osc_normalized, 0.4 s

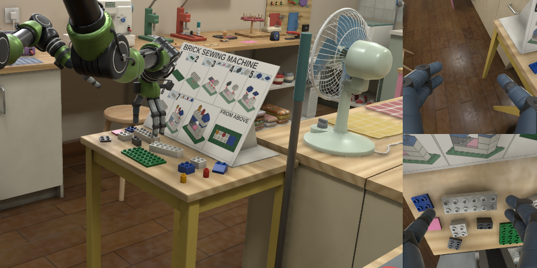R 551 124 827, 0 -1 -100, -3 -100 1, 107, tips 0 -63 146, 12 62 147, -12 62 147. L 538 422 905, 74 -14 -66, -29 -95 -13, 83, tips 0 51 145, 12 -49 147, -12 -49 147. Base. Camera -342 -1149 1323, 62 72 -32, 77 -64 6

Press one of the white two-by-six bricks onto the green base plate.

[0.000, 0.002, -0.037, 0.000, 0.000, 0.000, -0.71, 0.000, 0.000, 0.000, 0.000, 0.000, 0.000, 0.000, 0.000, 0.000, 0.000, 0.000, 0.000, 0.000, 0.000, 0.000, -0.33, 0.000, 0.000, 0.000, 0.000, 0.000, 0.000, 0.000, 0.000, 0.000, 0.000, 0.000, 0.000]
